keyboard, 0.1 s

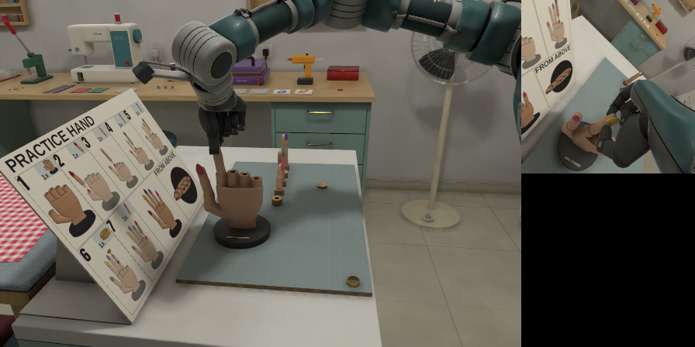R -88 286 729, 2 100 1, 6 -1 100, 5, tips 17 32 107, 18 60 109, 6 45 62, -10 43 56, -22 41 51. Base. Camera 1290, -1 42 91, 100 3 0

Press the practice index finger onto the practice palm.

> r1 w1 z3 thumb 0 -1 0 index 0 1 0
